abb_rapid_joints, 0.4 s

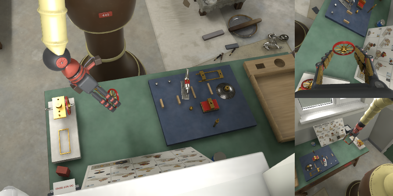R joints 21 29 51 70 50 41 3, 623 -71 166, 17 47 -86, 88 32 35, 77. Torso joints 404. Camera 1151 -96 1126, -46 16 -88, 26 97 4
MoveAbsJ [20.5,28.8,51.3,70.4,50.0,41.3,3.2], vmax, fine, tool0;
g_MoveTo 77.3;
Set_torso [403.9];

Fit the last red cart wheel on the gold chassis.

MoveAbsJ [34.0,39.4,44.6,63.1,44.8,57.9,6.3], vmax, fine, tool0;
g_MoveTo 67.2;
